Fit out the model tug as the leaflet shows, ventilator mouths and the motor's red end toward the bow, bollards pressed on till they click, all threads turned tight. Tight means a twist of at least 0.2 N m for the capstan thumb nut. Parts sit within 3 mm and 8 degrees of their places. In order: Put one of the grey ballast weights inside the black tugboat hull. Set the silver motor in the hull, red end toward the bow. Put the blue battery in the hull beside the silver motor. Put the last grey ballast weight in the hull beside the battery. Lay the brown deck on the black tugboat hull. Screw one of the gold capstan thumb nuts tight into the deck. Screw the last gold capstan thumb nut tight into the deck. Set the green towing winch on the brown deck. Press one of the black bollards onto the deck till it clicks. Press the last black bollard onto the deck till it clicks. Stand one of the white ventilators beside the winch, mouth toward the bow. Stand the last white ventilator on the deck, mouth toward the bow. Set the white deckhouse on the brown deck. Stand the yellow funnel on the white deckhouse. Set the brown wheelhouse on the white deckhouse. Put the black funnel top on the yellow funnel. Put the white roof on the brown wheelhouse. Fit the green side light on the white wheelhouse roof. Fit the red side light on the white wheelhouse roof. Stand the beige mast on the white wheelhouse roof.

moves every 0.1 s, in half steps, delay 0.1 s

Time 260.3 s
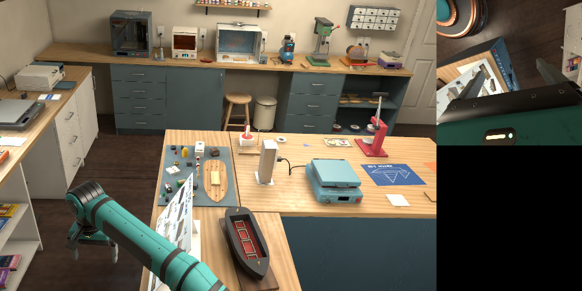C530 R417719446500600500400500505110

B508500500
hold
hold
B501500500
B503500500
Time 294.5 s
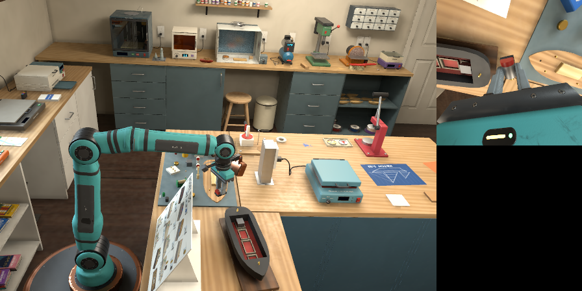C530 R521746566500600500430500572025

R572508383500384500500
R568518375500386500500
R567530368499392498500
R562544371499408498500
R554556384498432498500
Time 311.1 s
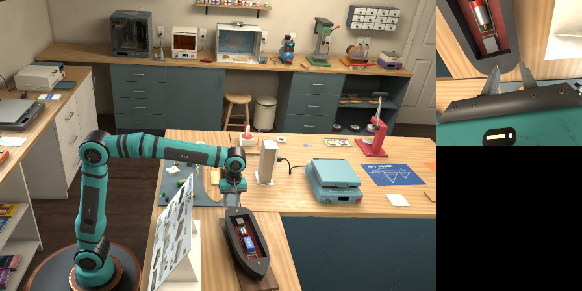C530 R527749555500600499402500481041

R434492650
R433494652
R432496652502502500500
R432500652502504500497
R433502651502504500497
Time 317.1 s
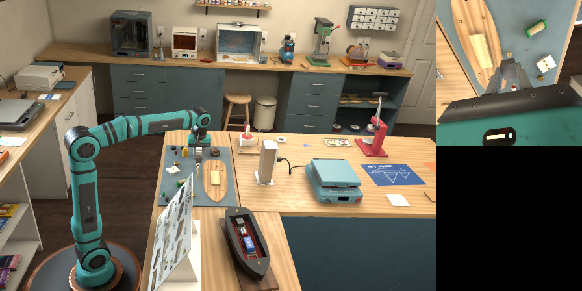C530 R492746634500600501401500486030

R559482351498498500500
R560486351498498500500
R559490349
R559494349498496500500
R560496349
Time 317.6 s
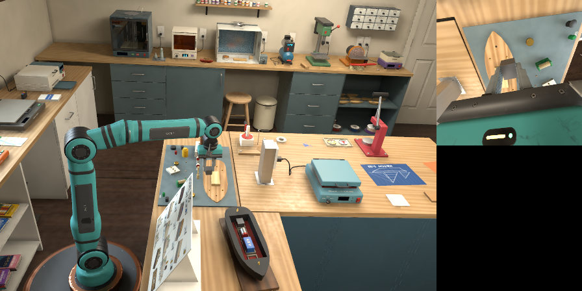C530 R507742599500600501401500485030

R560500350
R560502350498498498500
R560504350
R560506350498498500500
R561508350498496500500
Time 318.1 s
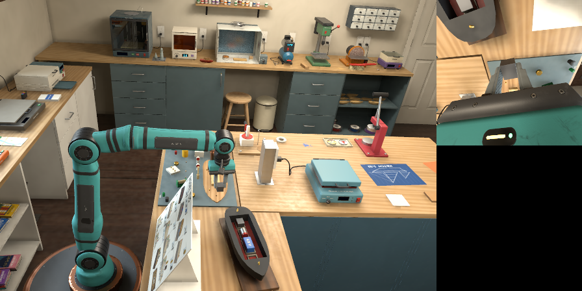C530 R519742568500600501402500483030

R559510350
R560514350
R559516350498498500500
R559520353
R559522353498498500500
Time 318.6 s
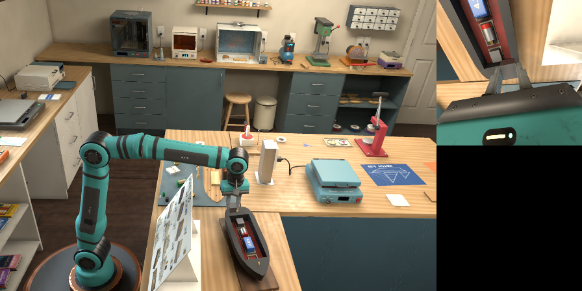C530 R531745539500600501402500481030

R560524353
R558526355
R555532362
R550536375498498500500
R540538402
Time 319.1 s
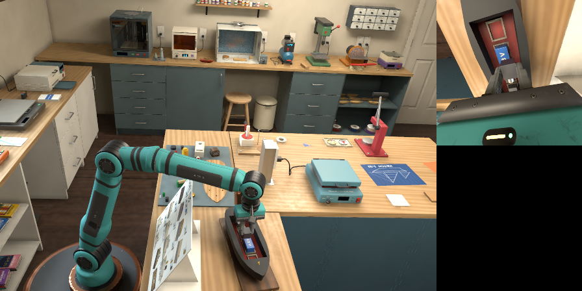C530 R545751506500600501402500480030

R528538432
R516536464
R505534487
R500524498
hold
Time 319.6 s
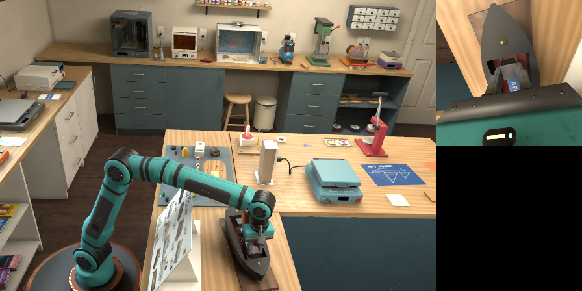C530 R550760494500600500402500479030

hold
hold
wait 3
R497494505
hold
hold
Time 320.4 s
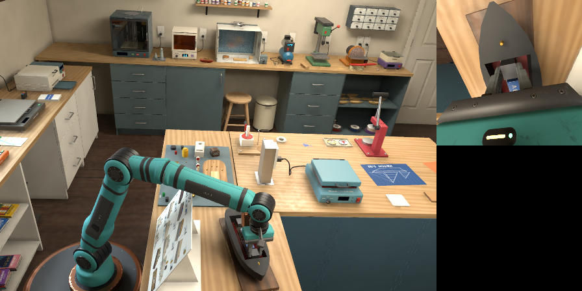C530 R550761494500600500402500479030

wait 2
R500498502
R498504502
R498508500
R498510500
R498510502
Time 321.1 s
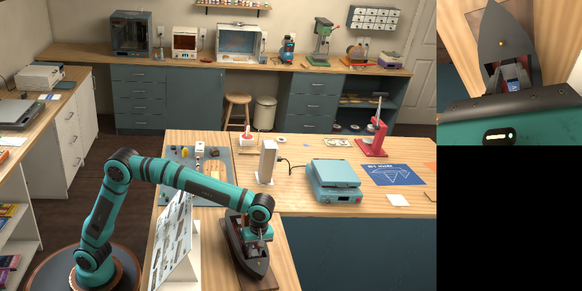C530 R550762494500600500402500479030

R498510502
R498510502
R498510502
R498510502
hold
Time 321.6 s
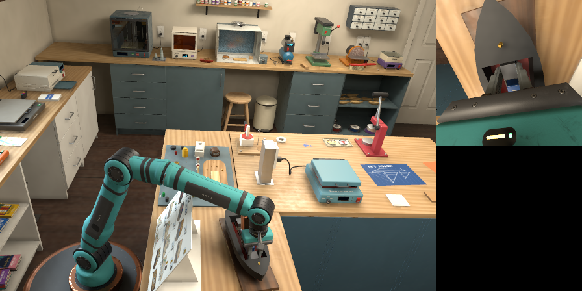C530 R550765494500600500402500479030

hold
hold
R500500502500500500510
R500498502
hold
hold
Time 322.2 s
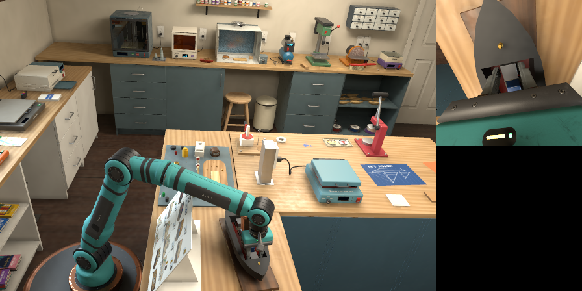C530 R550766494500600500402500479040

hold
hold
R498496502
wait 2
R498478502
R497460503
R496446507
R494444517
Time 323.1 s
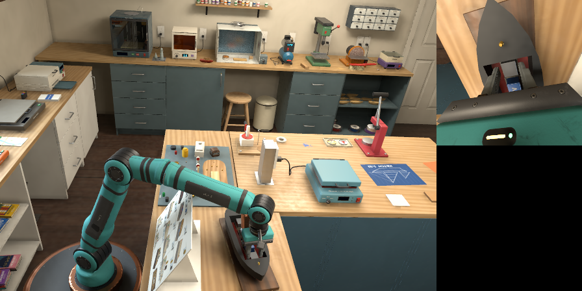C530 R549761494500600500402500479040

R488452545
R479460577
R469468614500502500500
R464476640500504500504
R459482655
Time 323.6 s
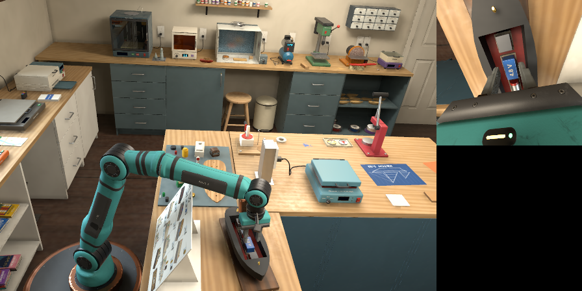C530 R546753508500600500402500480040

R459488661500506500508
R458492663502506500500
R457494663502506500504
R457498663502506500500
R458500663502508500504
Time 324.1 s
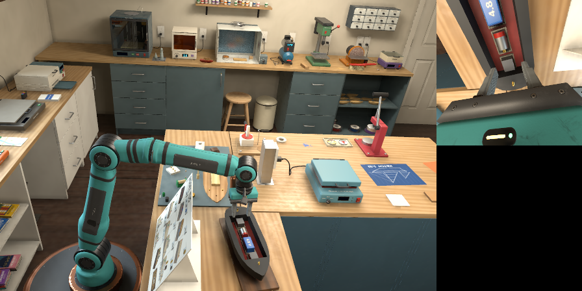C530 R538751542500600500401500484052

R458502661502508500500
R458504662502508500503
R458508662502506500500
R458508662502506498500
R460512663502506498500
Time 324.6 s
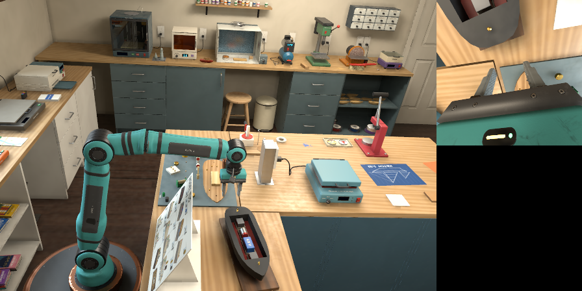C530 R528753580500600500401500490059

R459514661502508500500
R459518661
R459522659502506500500
R458526659502506500500
R460530656
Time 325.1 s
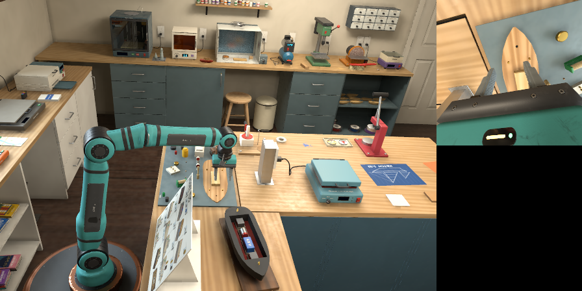C530 R521757611500600500400500494059

R464540644502504500500
R468548625
R478548587
R486542549
R493528520
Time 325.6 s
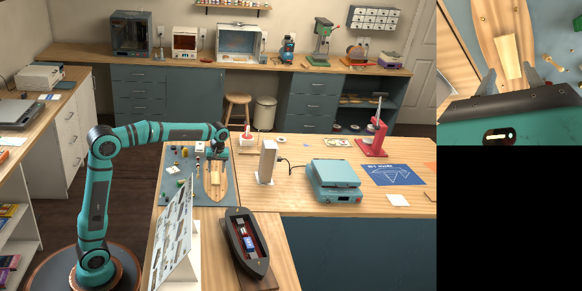C530 R514767638500600500400500496059

R498514506
hold
hold
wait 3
R498498494
hold
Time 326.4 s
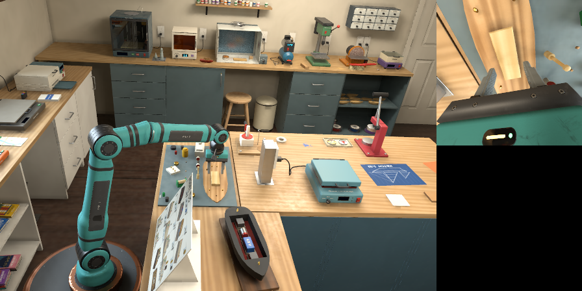C530 R514769639500600500400500496059

hold
hold
hold
R498514498
R500530498
R500540498
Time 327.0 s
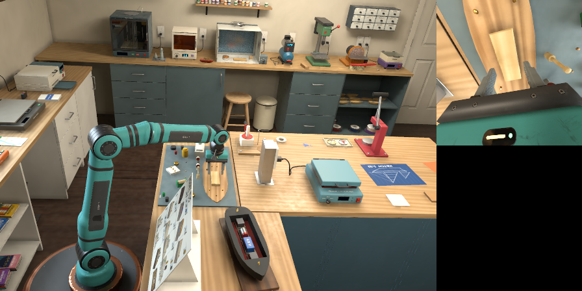C530 R514771638500600500400500496059

R498536498
R498520498
R498508498
hold
R498498498500500500475
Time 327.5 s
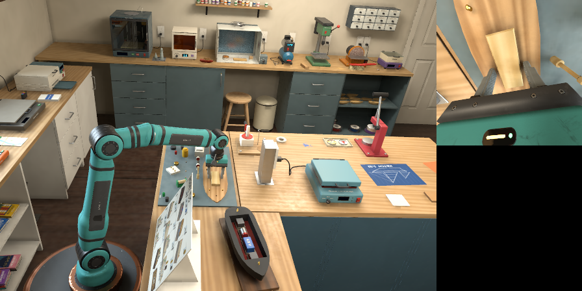C530 R514776638500600500400500496059

hold
hold
hold
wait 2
R498482498
R498464496
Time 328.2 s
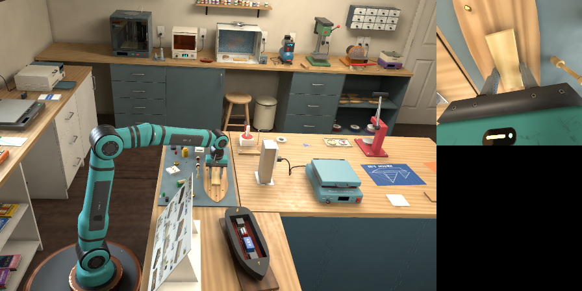C530 R514776638500600500400500496043

R501436486
R505414468
R515400435500498500500
R524400401
R531412371500496500500
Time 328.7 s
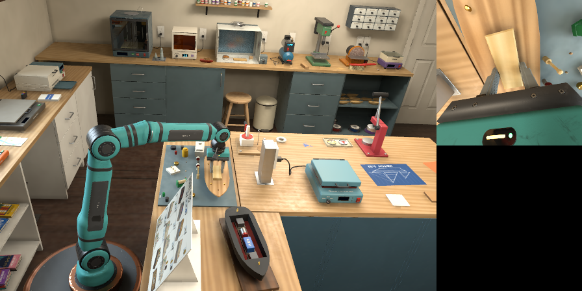C530 R516759629500600500400500495043

R535426355500494500500
R536442348498492500500
R538452342498492500500
R538462340498492500500
R538468339498494500500
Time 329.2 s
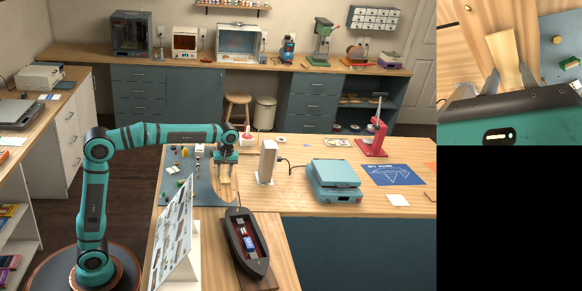C530 R524747598500600501400500490043

R538476337498492498500
R538482335498492500500
R540486336498492500500
R540490336498492500500
R540496336
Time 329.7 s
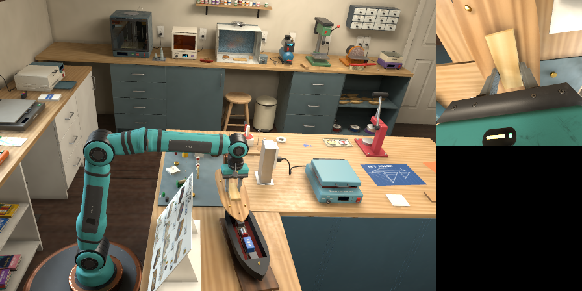C530 R533744563500600501401500484043

R540500336498494500500
R540506336498494500500
R540512341498494500500
R536520352
R531526372498496500500
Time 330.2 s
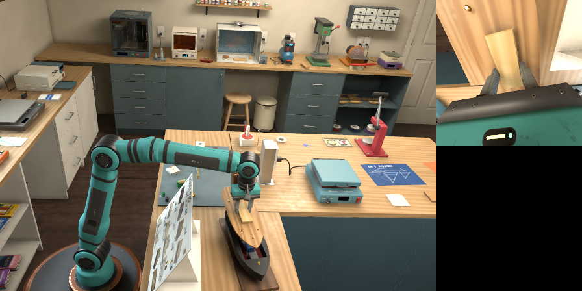C530 R542745529500600501402500480043

R520532408
R513532446
R505522477
R502510492
hold
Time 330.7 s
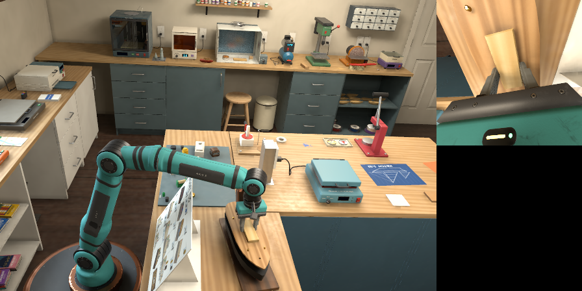C530 R545751517500600500402500479043

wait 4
R497498503
R497498505
hold
hold
hold
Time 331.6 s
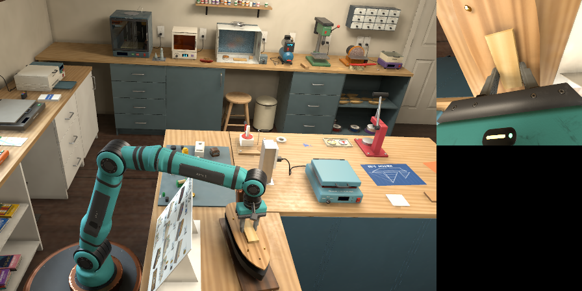C530 R545751517500600500402500479043

hold
R500500502
R500506502
R498510502502500500500
R498510502
R498510502
R498510502
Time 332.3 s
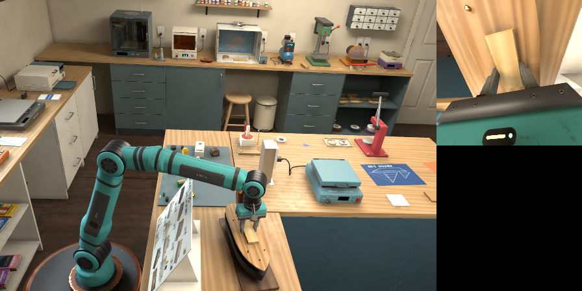C530 R545754517500600501402500479043

R498510502
R498510502
R498510502
R498510502
R498508502
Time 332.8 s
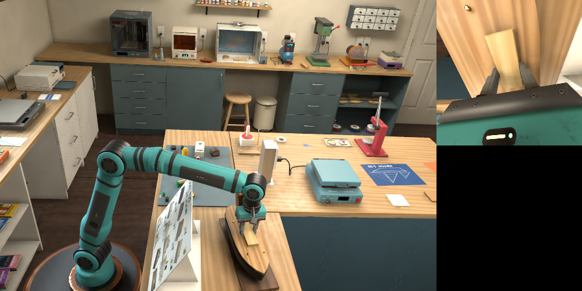C530 R545757517500600501402500479043

hold
hold
R498500502500500500500
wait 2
R500500502500500500510
R500498502
hold
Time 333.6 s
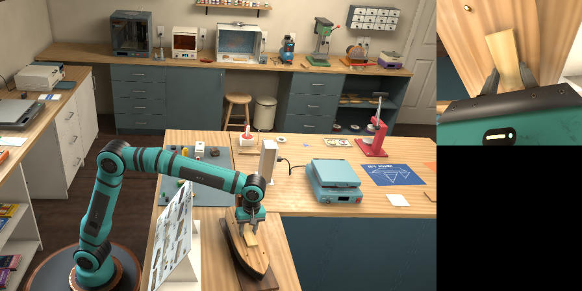C530 R545758517500600501402500479053

hold
hold
hold
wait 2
R498480502
R497464503
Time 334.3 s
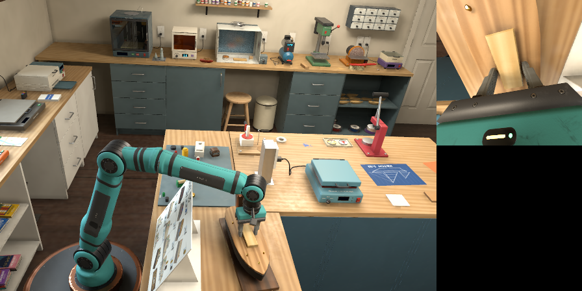C530 R545757517500600501402500479053

R497454516
R497458534
R491468570
R485478601500500500497
R472488631
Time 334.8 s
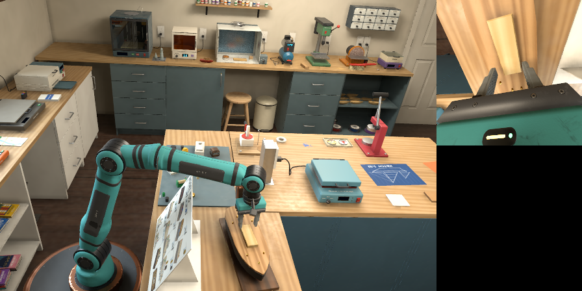C530 R544750527500600500402500479053

R461496645
R448504650500500498497
R438510648500500500494
R424514643
R418518638
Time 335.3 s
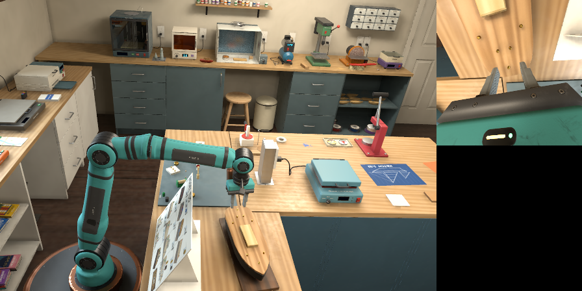C530 R535750554500600500402500479044

R407522632
R400526624502500498497
R390530616
R383532608
R377536599
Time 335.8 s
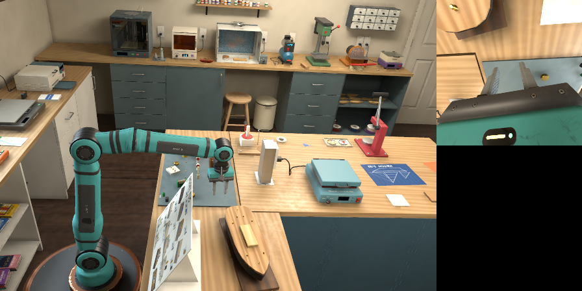C530 R515756582501600500402500479041

R373540588
R378546572
R390546554
R421544536
R449538520
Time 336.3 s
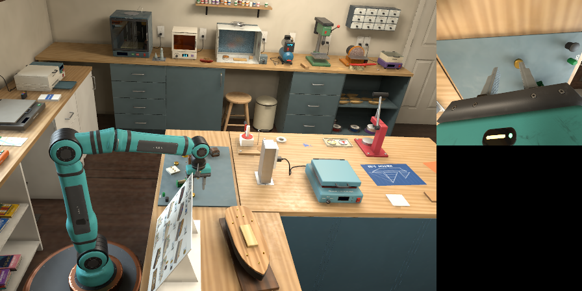C530 R489766599501600500402501479041

R476526507
hold
R496502499
hold
hold
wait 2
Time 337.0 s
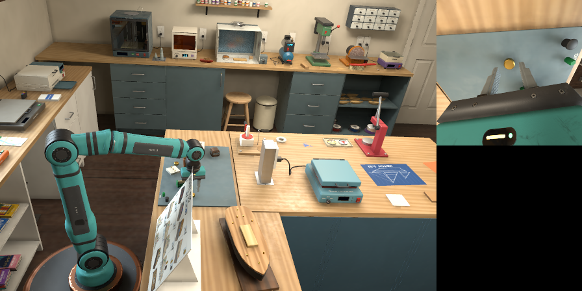C530 R486770600500600500402500479041

R498498498
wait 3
R498514498
R498530500
R498538500
R498534500
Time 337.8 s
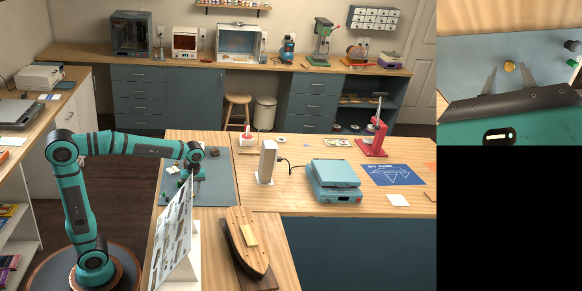C530 R486774600500600500402500479041

R498522500
hold
hold
R498498498500500500474
hold
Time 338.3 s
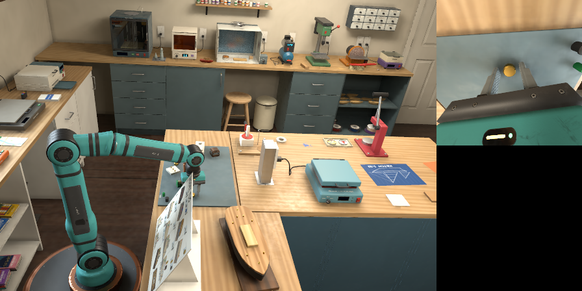C530 R486777600500600500402500479041

hold
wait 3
R498484500
R500468498
R514448484
R533434468
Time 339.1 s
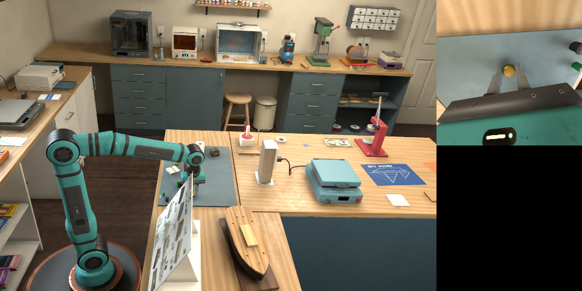C530 R486774599500600500402500479025

R561426443
R584424424
R601428409
R607434400
R612440397
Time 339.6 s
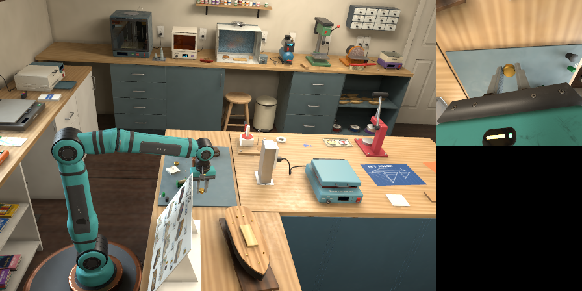C530 R499761588500600501402500479025

R614446395
R615454393
R614464395
R604480404
R589494419
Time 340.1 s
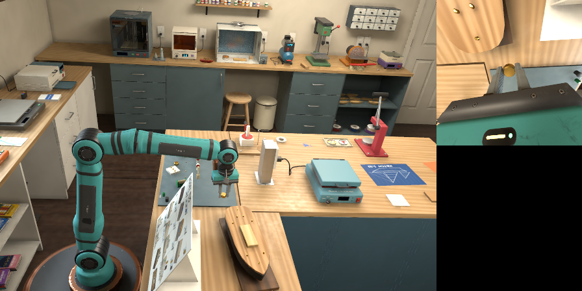C530 R526749564500600501402500479025

R561510443
R536520467
R515518487
hold
hold
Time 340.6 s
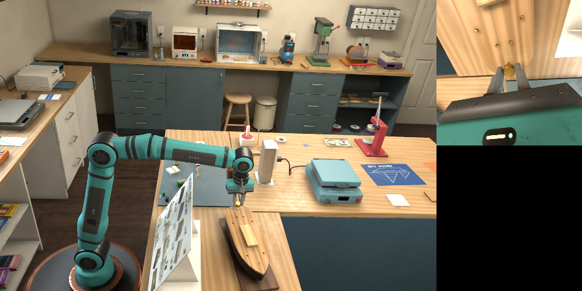C530 R537752554500600500402500479025

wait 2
R498502500
R498506500
R498510500
R498512500
R498512500
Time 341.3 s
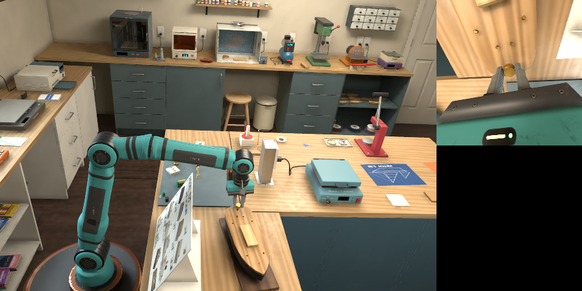C530 R537754554500600500402500479025

R498512500
R498512500
R498508500
R498498500
hold
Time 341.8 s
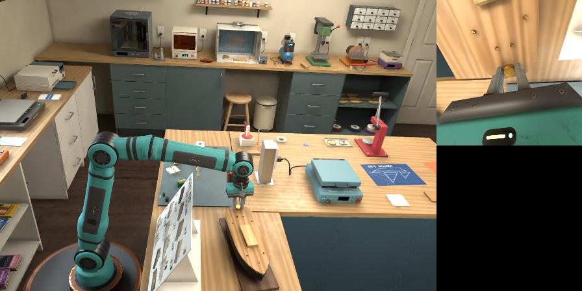C530 R537756554500600500402500479025

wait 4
R498498500500544500500
R498498500500590500500
R498498500500624500500
R498498500500634500500
R498498500500636500500
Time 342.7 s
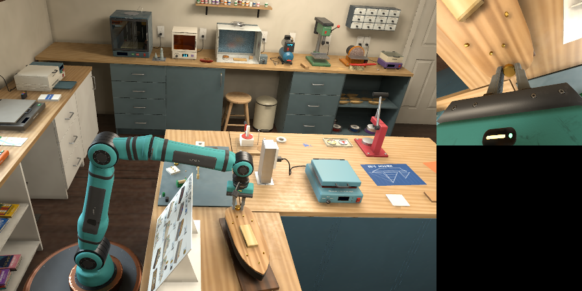C530 R537756554500600500402500520025

R498498501500638500500
R497498499500638500500
R497498500500638500500
R498498499502636501500
R498498499502636501500
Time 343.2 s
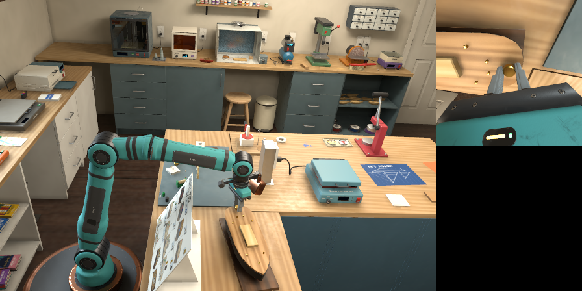C530 R537756554500600500465500594025

R498498500502636500500
R498498500500638500500
R498498500500638500500
R498498501500638500500
R499498498500636500500
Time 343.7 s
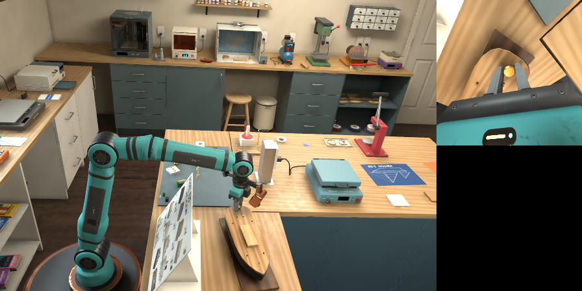C530 R537756554500600500561500579025

R498498499500636500500
R498498499500636500500
R498498499500638500500
R498498500502638500500
R498498498502638500500
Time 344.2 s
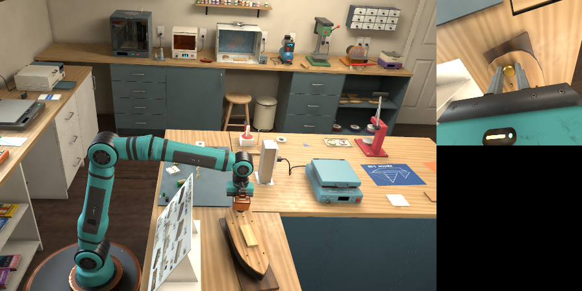C530 R537756554500600500598500480025

R497498499502638499500
R499498498500636500500
R499498498501632502500
R498498499502596501500
hold
